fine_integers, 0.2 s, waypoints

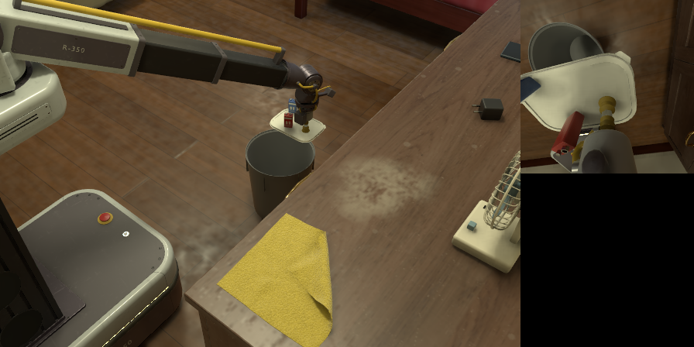R 749 -314 440, 0 0 -100, 0 -100 0, 0. Camera -307 -1056 1560, 53 47 -71, 64 -76 -2
74875,-31353,44018,31390,-10,-12,0

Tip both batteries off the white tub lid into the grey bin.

74874,-31352,40114,31417,-7,0,0
